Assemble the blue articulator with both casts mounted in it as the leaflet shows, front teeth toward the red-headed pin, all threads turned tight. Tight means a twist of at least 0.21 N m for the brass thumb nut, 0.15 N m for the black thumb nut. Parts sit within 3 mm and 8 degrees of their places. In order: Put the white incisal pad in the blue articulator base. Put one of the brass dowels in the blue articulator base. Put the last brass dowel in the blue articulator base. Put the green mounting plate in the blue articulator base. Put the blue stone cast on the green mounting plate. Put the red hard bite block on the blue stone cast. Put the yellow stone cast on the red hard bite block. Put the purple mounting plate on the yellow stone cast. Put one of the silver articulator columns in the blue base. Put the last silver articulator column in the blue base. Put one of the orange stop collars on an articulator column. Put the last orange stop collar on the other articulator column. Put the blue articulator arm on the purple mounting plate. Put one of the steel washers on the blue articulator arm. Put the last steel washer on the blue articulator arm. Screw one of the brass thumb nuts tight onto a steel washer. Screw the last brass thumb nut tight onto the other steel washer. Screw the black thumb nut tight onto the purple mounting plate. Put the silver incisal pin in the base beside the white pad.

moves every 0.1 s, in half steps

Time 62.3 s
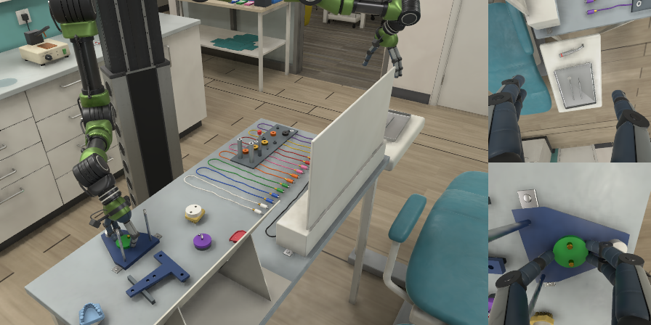C533 R412716484501600500417501556047t500468645i512532646m488532646e375663577 L630650644499600500435499576126t500575645i512426647m488426647e557574639

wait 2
Rt500506499i500494499m500494499
Rt500499500i500499500m500499500
R498500501500500500500t500498500i500502500m500502500
R498498501t500498500i500503500m500503500
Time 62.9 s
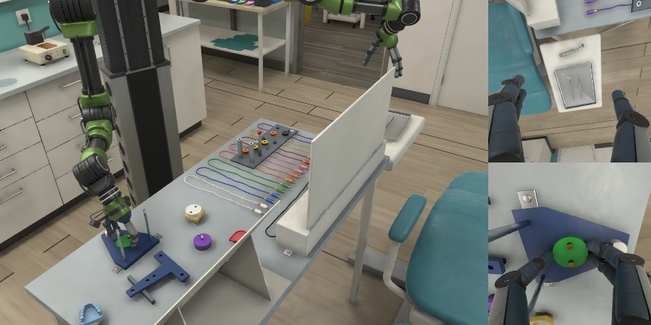C533 R412716484501600500417500556049t500466645i512533647m488533647e375663577 L630650644499600500435499576126t500575645i512426647m488426647e557574639

R497480500t500497500i500504500m500504500
R497456500500502500500t500500499i500501500m500501500
R496422495500506500500t500492500i500507500m500507500
R496396490500508500500
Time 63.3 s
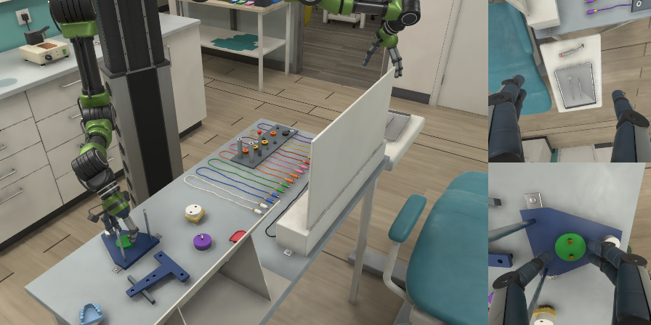C533 R412709483501600500418500557055t500464645i512536647m488536647e375663577 L630650644499600500435499576126t500575645i512426647m488426647e557574639

R496376477500512500500t500493501i500506500m500506500
R494368463500516500500
R493374446500518500500
R491388428501518502500
